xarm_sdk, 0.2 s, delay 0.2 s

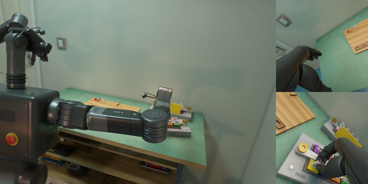R 429 -554 95, 2 1 -100, 100 9 2, 2, tips 14 38 124, 23 54 126, 6 56 125, -10 43 56, -22 42 51. L 386 124 361, 0 0 -100, -100 0 0, 96, tips 15 12 123, 21 -106 124, 4 -106 125, -13 -107 122, -28 -104 102. Base. Camera -558 -544 598, 93 10 -34, 14 -99 9
right.set_servo_cartesian([429.0, -554.3, 95.0, 178.6, -0.7, 95.1])
right.set_gripper_position(18)
right.move_thumb(14.5, 37.9, 124.2)
right.move_index(23.3, 54.2, 125.7)
right.move_middle(5.8, 55.6, 125.3)
right.move_ring(-9.8, 42.8, 55.9)
right.move_little(-21.8, 41.9, 50.9)
left.set_servo_cartesian([385.5, 123.7, 361.0, 179.8, 0.2, -90.1])
left.set_gripper_position(850)
left.move_thumb(15.1, 12.0, 123.1)
left.move_index(21.1, -105.7, 124.2)
left.move_middle(4.0, -106.2, 125.3)
left.move_ring(-12.5, -106.9, 121.5)
left.move_little(-28.1, -104.4, 102.2)
base.move(0.0, 0.0, 0.0)

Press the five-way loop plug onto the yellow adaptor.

right.set_servo_cartesian([428.6, -554.4, 87.8, 178.6, -0.7, 95.1])
right.set_gripper_position(0)
right.move_thumb(18.4, 60.7, 115.2)
right.move_index(21.2, 40.9, 120.2)
right.move_middle(5.2, 45.9, 120.4)
right.move_ring(-10.0, 43.0, 55.7)
right.move_little(-21.4, 41.9, 50.9)
left.set_servo_cartesian([385.1, 123.8, 361.1, 179.8, 0.2, -90.1])
base.move(0.1, 0.1, 0.0)
